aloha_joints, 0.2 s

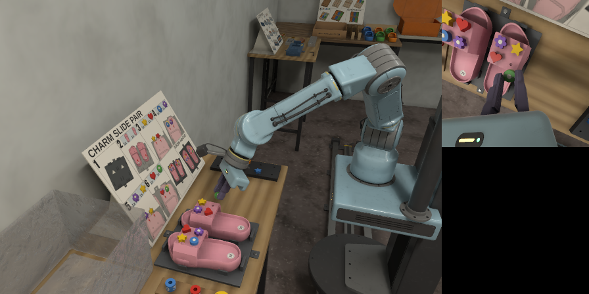R joints -76 42 -45 94 -124 -37 -13, 498 450 113, 39 27 -88, 56 -83 -1, 20. Torso joints 403. Base. Camera 272 1150 673, 26 -82 -50, -95 -30 0
[-1.334, 0.725, -0.792, 1.636, -2.167, -0.649, -0.236, 0.27, 0.403, 0.000, 0.000, 0.000]

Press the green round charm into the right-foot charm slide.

[-1.324, 0.732, -0.781, 1.628, -2.163, -0.647, -0.246, 0.00, 0.403, 0.000, 0.000, 0.000]
